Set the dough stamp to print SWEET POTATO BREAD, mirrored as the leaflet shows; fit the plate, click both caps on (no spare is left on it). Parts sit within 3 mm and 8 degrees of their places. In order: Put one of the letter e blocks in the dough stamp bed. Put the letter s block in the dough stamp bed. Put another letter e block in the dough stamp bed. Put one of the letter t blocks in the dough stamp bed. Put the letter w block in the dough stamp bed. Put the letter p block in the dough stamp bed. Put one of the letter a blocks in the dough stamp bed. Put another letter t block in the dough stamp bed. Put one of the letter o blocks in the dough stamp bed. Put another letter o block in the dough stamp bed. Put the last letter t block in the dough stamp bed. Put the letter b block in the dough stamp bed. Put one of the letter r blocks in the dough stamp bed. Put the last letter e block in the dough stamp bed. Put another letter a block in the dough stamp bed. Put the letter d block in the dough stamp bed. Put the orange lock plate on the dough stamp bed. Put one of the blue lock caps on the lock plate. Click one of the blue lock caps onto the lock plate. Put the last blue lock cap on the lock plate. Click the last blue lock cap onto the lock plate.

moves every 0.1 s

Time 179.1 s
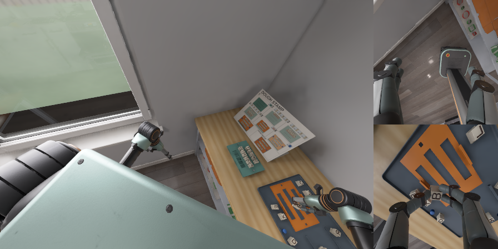C554 R640686260500600500592500461016t500483645i512515646m488517646e604611192 L460672323500600500592500460126t500575645i512426647m488426647e419625256

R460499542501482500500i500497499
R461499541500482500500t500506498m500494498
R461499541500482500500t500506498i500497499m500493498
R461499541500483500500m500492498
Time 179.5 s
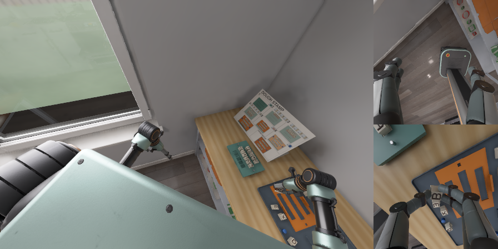C554 R624686279500600500599500486014t500484644i512513645m488517646e590623207 L460672323500600500592500460126t500575645i512426647m488426647e419625256

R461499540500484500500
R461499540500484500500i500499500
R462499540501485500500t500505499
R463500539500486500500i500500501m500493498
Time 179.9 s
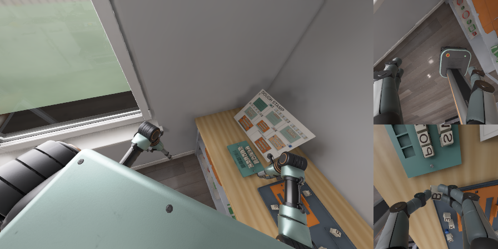C554 R608686296499600500600501509014t500484645i512512645m488517646e575627223 L460672323500600500592500460126t500575645i512426647m488426647e419625256

R465501537500488500500t500504499m500494498
R470503532500490500500t500503499i500501500m500495498
R475506526501492500500t500502499i500502500m500496499
R482509518501494500500t500501500i500503500m500497499
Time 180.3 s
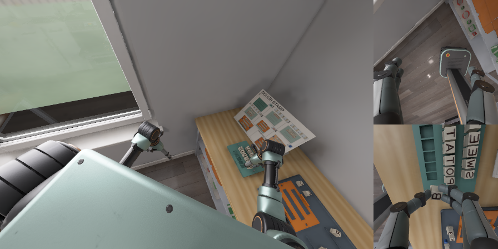C554 R596688310499600500597501525014t500484645i512513645m488517646e565626237 L460672323500600500592500460126t500575645i512426647m488426647e419625256

R490510509t500501500i500503501
R495508504501499500500t500501500i500501500
R498505500
Rm500496499
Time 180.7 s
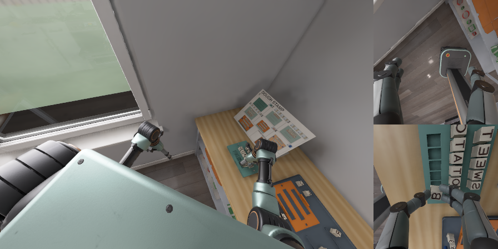C554 R593692313500600500596500528016t500483646i512514646m488517646e563625240 L460672323500600500592500460126t500575645i512426647m488426647e419625256

R500500499500500500500
hold
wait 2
Rm500497499
R501499498
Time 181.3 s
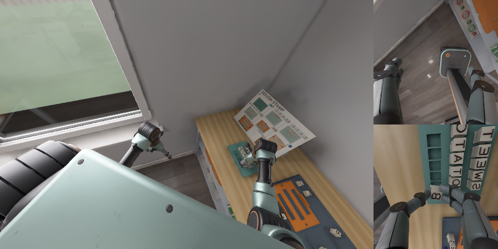C554 R593692313500600500596500528016t500482646i512514646m488517646e563625240 L460672323500600500592500460126t500575645i512426647m488426647e419625256

hold
hold
R501499499
hold
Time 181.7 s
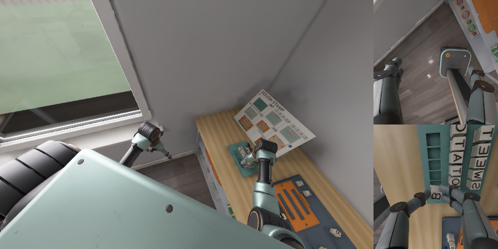C554 R593692313500600500596500528016t500482646i512514646m488517646e563625240 L460672323500600500592500460126t500575645i512426647m488426647e419625256

hold
R498502501495490498500
R497505503491482496500
R497509504493486496500
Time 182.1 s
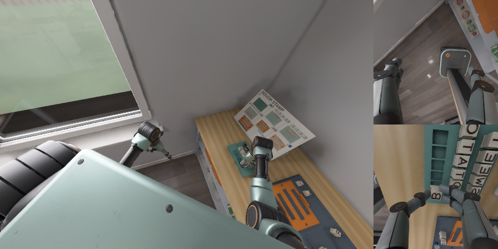C554 R592694314503600492591500542016t500482646i512514646m488517646e562624244 L460672323500600500592500460126t500575645i512426647m488426647e419625256

R499514501497494498500
R499514499
R500511498500499500500
R501507499
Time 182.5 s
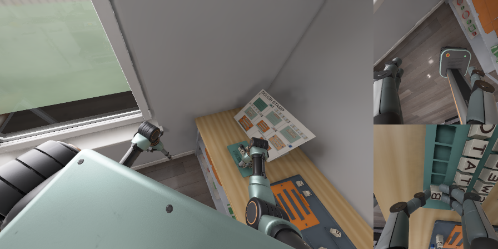C554 R592699314505599491589500545016t500482646i512514646m488517646e562623246 L460672323500600500592500460126t500575645i512426647m488426647e419625256

R501504499
R500501499
hold
hold
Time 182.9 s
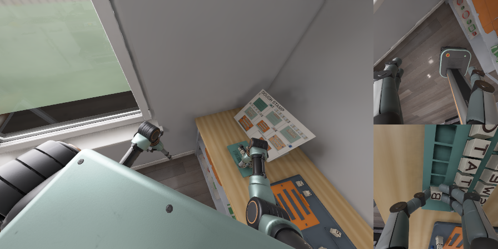C554 R593700314505599491589500545016t500482646i512514646m488517646e563622247 L460672323500600500592500460126t500575645i512426647m488426647e419625256

hold
Rt500501500m500499500
Rt500501500m500500501
Rt500498500i500502500m500502500
Rt500497500i500503500m500503500
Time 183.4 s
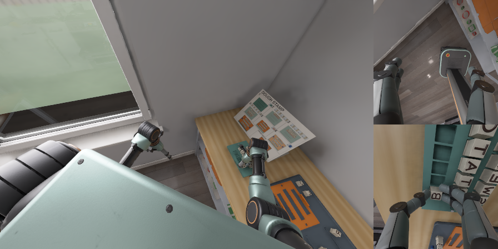C554 R592700314505599491589500545018t500481646i512515646m488518647e563622247 L460672323500600500592500460126t500575645i512426647m488426647e419625256

R500500499t500495500i500505500m500504499
Ri500505500m500504500
Rt500497500
Ri500503501
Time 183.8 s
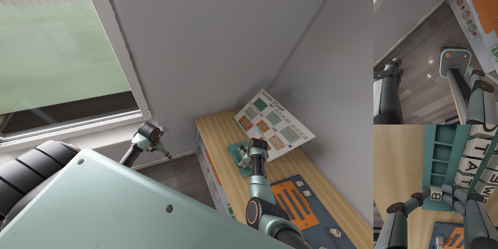C554 R592700314505599491589500545027t500477646i512520646m488522647e563622247 L460672323500600500592500460126t500575645i512426647m488426647e419625256

R500494499i500502501
R500487499i500502501
R503478494501496500500
R509469486501489500500
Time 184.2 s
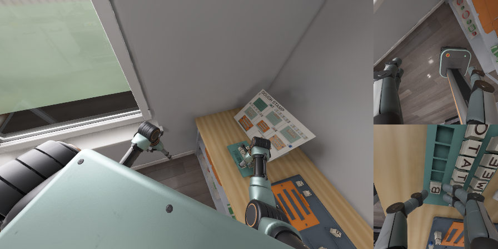C554 R593694312505600492587499549028t500477646i512522647m488522647e562623245 L460672323500600500592500460126t500575645i512426647m488426647e419625256

R518470474500482500500i500501500
R526480462500477501500
R532490454500472501500
R533497453500470501500
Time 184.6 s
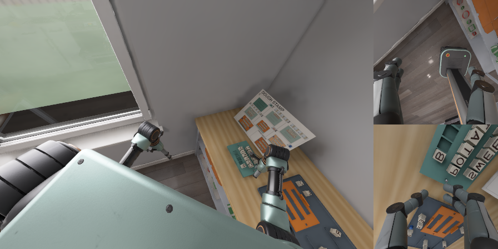C554 R604686297507600495565500576029t500477646i512522647m488522647e567628230 L460672323500600500592500460126t500575645i512426647m488426647e419625256

R534499452500468501500
R533500453501467501500
R532499454501465501500
R533499453500463501500
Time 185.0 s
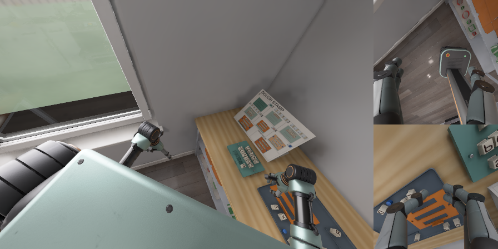C554 R616686280507600499527499596029t500477646i512522647m488522647e580626208 L460672323500600500592500460126t500575645i512426647m488426647e419625256

R533499453500462501500
R533500453500462502500
R532500454499462502500
R532499454499461501500
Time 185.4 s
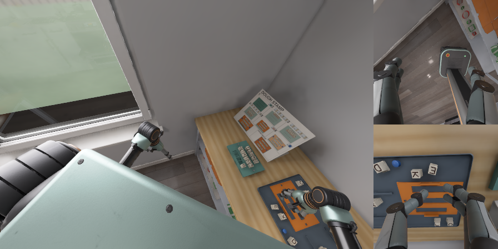C554 R631687258505600502465500594029t500477646i512522647m488522647e598614188 L460672323500600500592500460126t500575645i512426647m488426647e419625257

R532499453500460501500
R532499454500462501500
R533499453499462501500
R532499453499463501500
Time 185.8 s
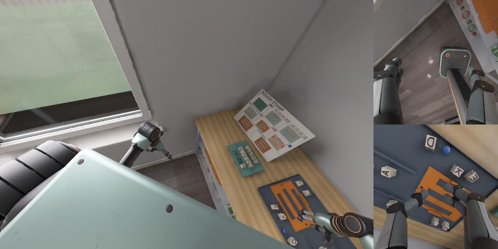C554 R645687239502600502421500561029t500476646i512522647m488522647e612593175 L460672324500600500592500460126t500575645i512426647m488426647e419625257

R532499453499463501500
R532499454499464500500
R532498454499467500500
R532498453499468500500
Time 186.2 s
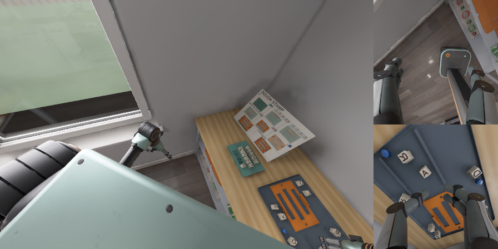C554 R659686219500600502401500515029t500476646i512522647m488522647e621576173 L460672323500600500592500460126t500575645i512426647m488426647e419625257

R530500457499472500500
R525503462499476500500
R521505468499481499500
R516509475499485499500
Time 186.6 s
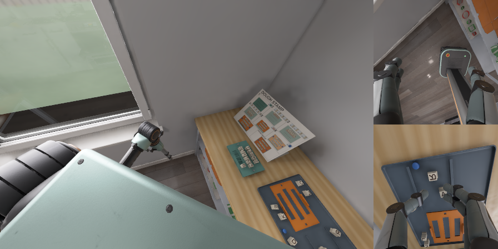C554 R670688204500600500401500483029t500476646i512522647m488522647e621574173 L460672323500600500592500460126t500575645i512426647m488426647e419625257

R510511483500490500500
R504510492500494500500
R501507497
R499503499
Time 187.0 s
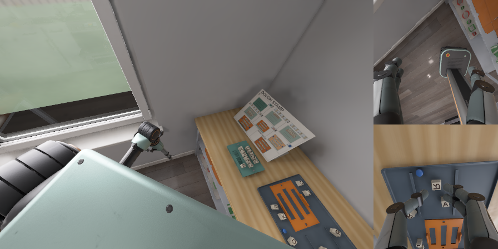C554 R672693201499600500403500475029t500476646i512522647m488522647e618583173 L460672323500600500592500460126t500575645i512426647m488426647e419625257

R499500500500499499500
hold
hold
R499502499
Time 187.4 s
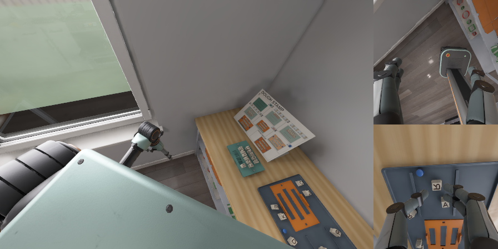C554 R672693201500600500403500474029t500476646i512522647m488522647e617583173 L460672323500600500592500460126t500575645i512426647m488426647e419625257

R498507499
R498513499
R499515500
R499514500
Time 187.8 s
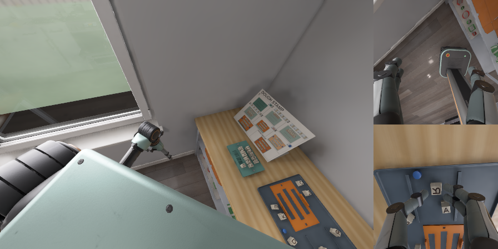C554 R672699201500600500403500475029t500476646i512522647m488522647e615590175 L460672323500600500592500460126t500575645i512426647m488426647e419625257

R499511500
R499507500
R498504499
hold
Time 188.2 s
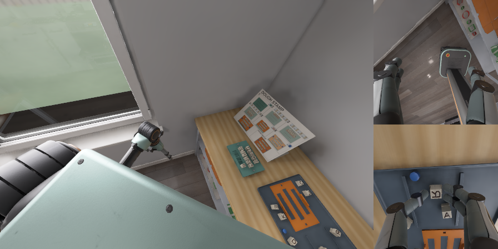C554 R671702200500600500403500475029t500476646i512522647m488522647e613594178 L460672323500600500592500460126t500575645i512426647m488426647e419625257

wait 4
R499498501
hold
hold
hold
Rt500506500i500495500m500495500
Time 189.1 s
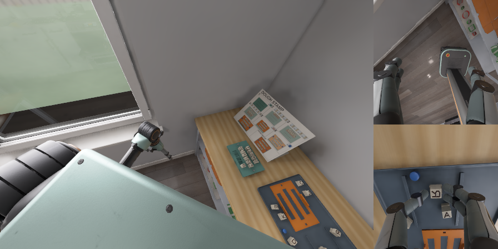C554 R671702201500600500403500475029t500476646i512522647m488522647e613594178 L460672323500600500592500460126t500575645i512426647m488426647e419625257

hold
Ri500495500m500495500
Rt500503499i500498500
R499495500t500507497i500495498m500495498
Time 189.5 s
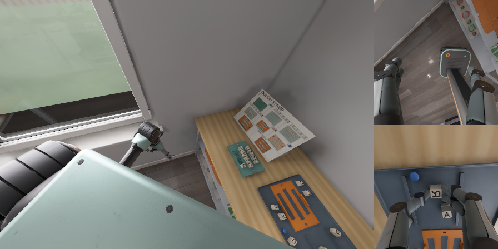C554 R671702201500600500403500475020t500481646i512518647m488518647e613594178 L460672323500600500592500460126t500575645i512426647m488426647e419625257

R499487499t500511495i500493497m500493497
R498476502500503500500t500508497i500494498
R494465507500508500500t500508497i500494498
R486465518500514500500t500510497i500492498m500492498
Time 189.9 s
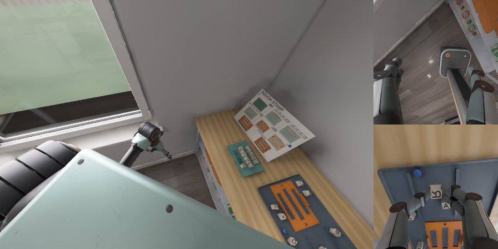C554 R671695201500600500403500478018t500483645i512518646m488517646e617582173 L460672323500600500592500460126t500575645i512426647m488426647e419625257

R475476532500520501500
R469487541500525501500
R468494545500529500500
R468497546500531500500t500508497i500493498m500493498
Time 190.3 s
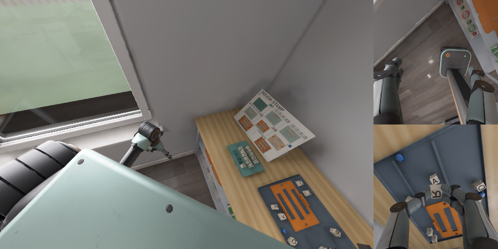C554 R660686217500600500401501513017t500483645i512518646m488517647e622574173 L460672323500600500592500460126t500575645i512426647m488426647e419625256

R467498545500533501500t500507497i500494498m500494498
R467499545501535501500t500506498
R468499544501536500500i500495498m500495498
R468499545500538500500t500506498
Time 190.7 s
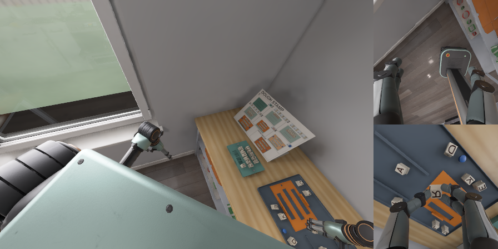C554 R647686237500600500419500559018t500483645i512518646m488517646e615589175 L460672324500600500592500460126t500575645i512426647m488426647e419625257

R468499545500538500500
R468499544500538500500
R468499544500539500500
R468499545500540500500
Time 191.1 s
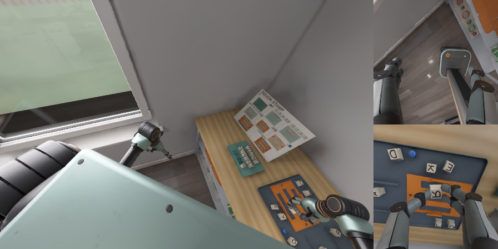C554 R634686256500600500463500593018t500483645i512518646m488517646e603608185 L460672323500600500592500460126t500575645i512426647m488426647e419625256

R468499545500540500500t500507497m500494498
R468499544500539500500i500494498
R468499544500538500500
R468499545500538500500t500508497
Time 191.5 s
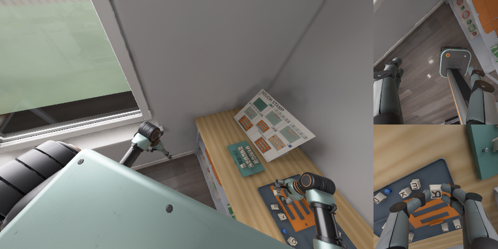C554 R621686275500600500519500598018t500483645i512518646m488517646e589622202 L460672323500600500592500460126t500575645i512426647m488426647e419625256

R469499543500537499500t500509497i500493498m500493498
R469499543500536499500
R468499544500535500500
R468499544500532500500
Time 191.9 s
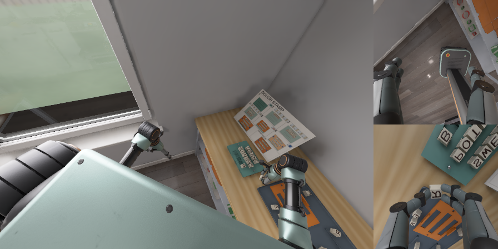C554 R608686294500600500566500575017t500483645i512518646m488517646e575628222 L460672323500600500592500460126t500575645i512426647m488426647e419625256

R469499543500530500500
R471500541500527500500
R475502536500522500500
R478504529501518500500
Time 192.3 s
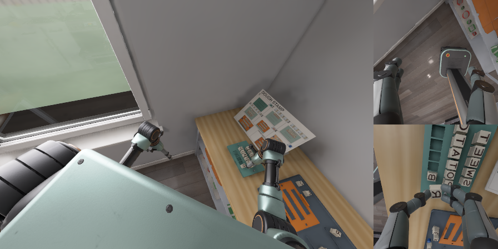C554 R596687311500600499590501544017t500483645i512518646m488517646e565625239 L460672323500600500592500460126t500575645i512426647m488426647e419625256

R484507522501513500500
R489509515501509500500
R494509508500506500500t500508497
R498507502
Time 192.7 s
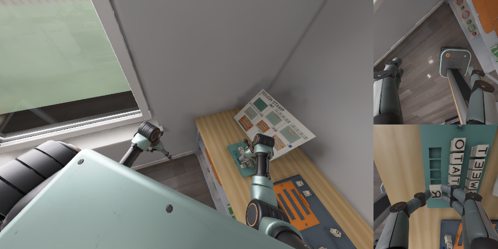C554 R591691319500600499596500530017t500483645i512518646m488517646e563623245 L460672323500600500592500460126t500575645i512426647m488426647e419625256

R500502499501501500500
R500500499
hold
hold
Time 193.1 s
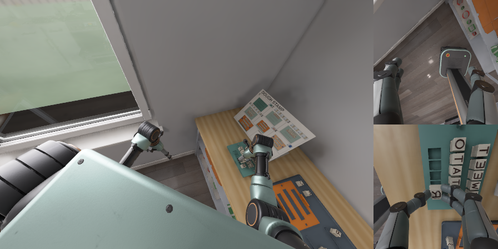C554 R591692319500600500596500529017t500483645i512518646m488517646e562623245 L460672323500600500592500460126t500575645i512426647m488426647e419625256

hold
hold
R501499498
hold
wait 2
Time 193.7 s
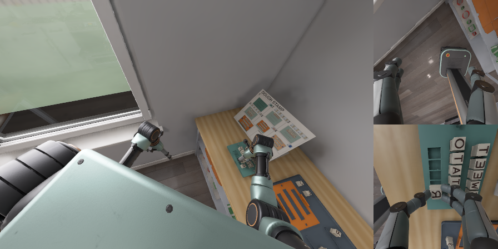C554 R591692319500600500596500529017t500483645i512518646m488517646e563623245 L460672323500600500592500460126t500575645i512426647m488426647e419625256

R500505499500500499500
R499510499
R499513499501500499500
R499512500
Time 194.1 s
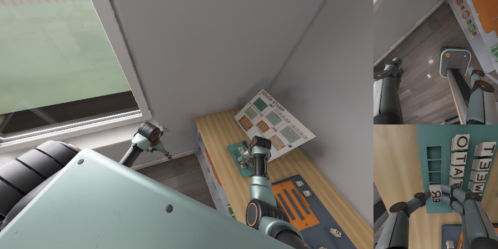C554 R591696319501600501596499529017t500483645i512518646m488517646e562623245 L460672323500600500592500460126t500575645i512426647m488426647e419625256

R499512499501499499500
R500509499
R500506499
R500503499
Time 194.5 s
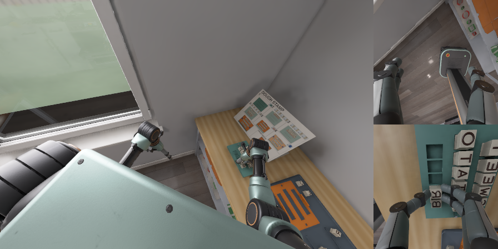C554 R591700319502600501595498530017t500483645i512518646m488517646e563623246 L460672323500600500592500460126t500575645i512426647m488426647e419625256

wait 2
Rt500506498i500495498m500495498
Rt500502499i500498499m500498499
Rt500499500i500501500m500501500
Rt500498500i500502500m500502500
Rt500497500i500503500m500503500
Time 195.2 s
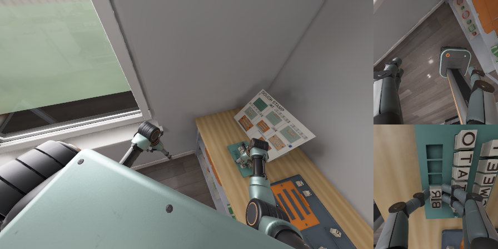C554 R591700319502600501595498530021t500481645i512519646m488519646e563623246 L460672323500600500592500460126t500575645i512426647m488426647e419625256

Rt500497500i500503500m500503500
Rt500497500
Rm500502500
R500498499t500498500
R500492499i500501500
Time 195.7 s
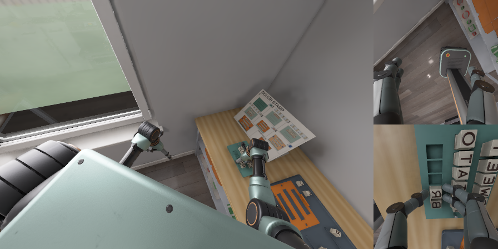C554 R591700319502600501595498530027t500478645i512522646m488522646e563623246 L460672323500600500592500460126t500575645i512426647m488426647e419625256

R501483497500498500500
R505473490500487500500
R509468480500473500500
R515474469500461500500
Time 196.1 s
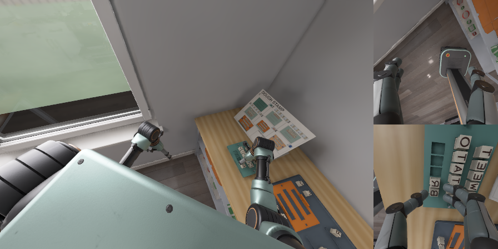C554 R593690315502600502588498547029t500477645i512522646m488522646e562625240 L460672323500600500592500460126t500575645i512426647m488426647e419625256

R520485461499455500500
R521494460499452500500
R520498462499453500500
R518500464499453500500
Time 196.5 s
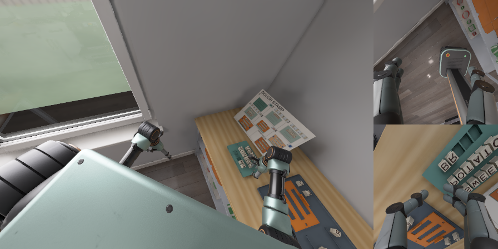C554 R601686300501600502540498592029t500477645i512523646m488522646e568628226 L460672323500600500592500460126t500575645i512426647m488426647e419625256

R517500465499452500500
R517499465499452500500
R517499466499453500500
R518500465499452500500
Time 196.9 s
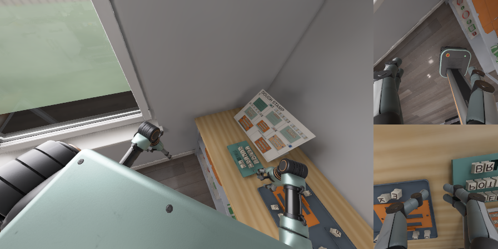C554 R608686285500600501472499596029t500477645i512523646m488522646e576628212 L460672323500600500592500460126t500575645i512426647m488426647e419625256

R518500465500453500500
R518500464500452500500
R518500463500453500500
R518501463500456500500
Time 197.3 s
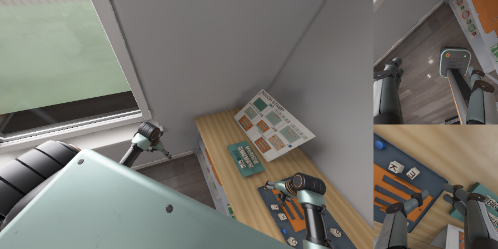C554 R615687271500600500417499556029t500477645i512523646m488522646e586623197 L460672323500600500592500460126t500575645i512426647m488426647e419625256

R518504463500459500500
R515508470500468500500
R511511478500476499500
R505510487500485499500
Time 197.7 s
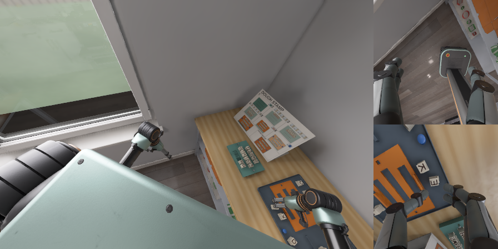C554 R622690258500600500401500510029t500477645i512523646m488522646e594615186 L460672324500600500592500460126t500575645i512426647m488426647e419625257

R502508494500492500500
R500505497500496500500
hold
hold
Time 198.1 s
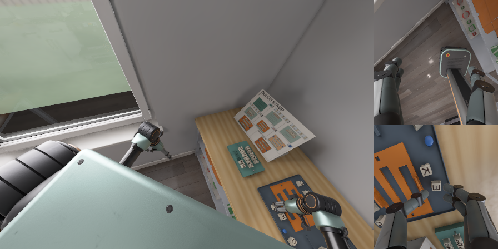C554 R623693256500600500400500502029t500477645i512523646m488522646e594615185 L460672323500600500592500460126t500575645i512426647m488426647e419625256

hold
hold
R499499500
hold
R499499500
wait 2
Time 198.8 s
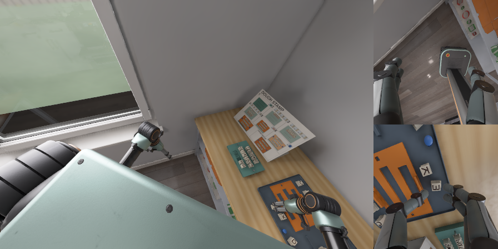C554 R622693257500600500400500502029t500477645i512523646m488522646e593615185 L460672323500600500592500460126t500575645i512426647m488426647e419625256

R499503500
R498508500
R498513500
R499516500
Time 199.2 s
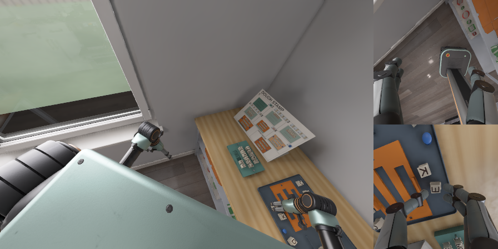C554 R622697257500600500400500502029t500477645i512523646m488522646e592617186 L460672323500600500592500460126t500575645i512426647m488426647e419625256

R500515500
R499512500500499500500
R499507499
R499504500
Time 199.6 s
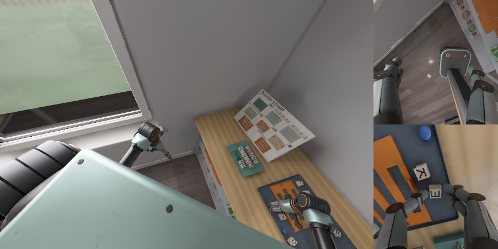C554 R622701257500600500400500502029t500477645i512523646m488522646e589619189 L460672323500600500592500460126t500575645i512426647m488426647e419625256

R500502500
R500500499
hold
hold
Rt500504500i500496500m500496500
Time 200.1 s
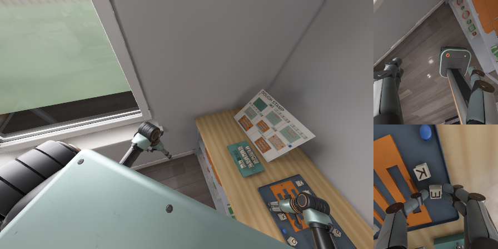C554 R622702257500600500400500502029t500477645i512523646m488522646e589619189 L460672323500600500592500460126t500575645i512426647m488426647e419625256

Rt500505500
Ri500496500m500496500
Rt500501500i500500501m500500501
Rt500506498i500495499m500495499
